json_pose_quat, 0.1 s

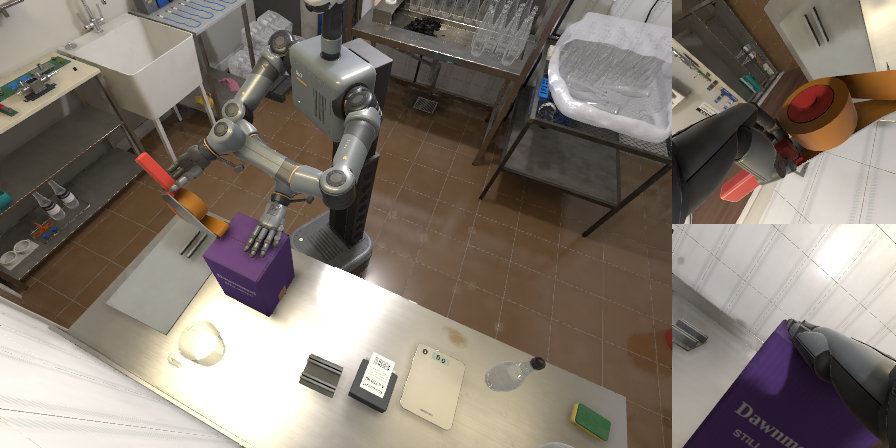R 494 277 249, 40 26 -88, 76 44 48, 26, tips 52 105 74, 33 143 96, 6 153 102, -22 144 98. L 665 67 453, 93 34 -10, -21 76 62, 16, tips 17 -28 123, 25 -61 125, 6 -60 125, -14 -60 120. Base. Camera 706 819 1195, -38 -42 -83, -79 62 4
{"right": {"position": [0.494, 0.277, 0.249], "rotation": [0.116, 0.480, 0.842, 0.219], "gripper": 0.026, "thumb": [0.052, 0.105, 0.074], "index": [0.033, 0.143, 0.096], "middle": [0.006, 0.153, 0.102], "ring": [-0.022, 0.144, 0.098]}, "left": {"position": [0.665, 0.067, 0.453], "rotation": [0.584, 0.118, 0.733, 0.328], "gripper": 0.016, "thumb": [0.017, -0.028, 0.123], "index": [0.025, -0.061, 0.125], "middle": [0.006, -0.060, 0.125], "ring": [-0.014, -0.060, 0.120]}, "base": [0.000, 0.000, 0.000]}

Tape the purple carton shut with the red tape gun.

{"right": {"position": [0.495, 0.275, 0.241], "rotation": [0.116, 0.481, 0.843, 0.212], "thumb": [0.053, 0.104, 0.074], "index": [0.034, 0.143, 0.096], "ring": [-0.022, 0.143, 0.098]}, "left": {"position": [0.656, 0.087, 0.468], "rotation": [0.616, 0.067, 0.732, 0.282], "gripper": 0.000, "thumb": [0.018, -0.062, 0.109], "index": [0.023, -0.036, 0.114], "middle": [0.006, -0.047, 0.119], "ring": [-0.014, -0.057, 0.119]}}
